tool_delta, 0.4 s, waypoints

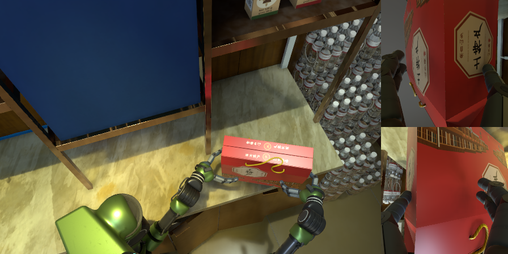R 373 1337 510, -28 53 80, -90 13 -41, 105, tips 0 -62 145, 12 60 146, -12 60 146. L 95 1363 589, 88 29 39, -34 -21 92, 126, tips 0 73 146, 12 -71 147, -12 -71 147. Camera 1571, -4 86 50, 100 5 0

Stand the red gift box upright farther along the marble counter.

R466445566494498495486t500531502i500500500m500500500 L484544568488504502485t500470507i500500500m500500500
